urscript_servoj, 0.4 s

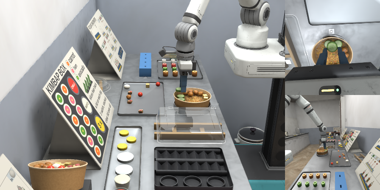R joints -48 40 103 0 36 46, 423 417 91, 1 0 -100, 4 -100 0, 30. Torso joints 539. Base. Camera 558 1808 664, 2 -92 -40, -100 -2 0
servoj([-0.8366, 0.6969, 1.8028, 0.0020, 0.6206, 0.7964])
rq_move(185)
set_torso([0.539])
set_base([0.000, 0.000, 0.0000])

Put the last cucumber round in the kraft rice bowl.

servoj([-0.9132, 0.7311, 1.7740, 0.0093, 0.6163, 0.7607])
rq_move(191)
set_base([0.000, 0.000, -0.0001])
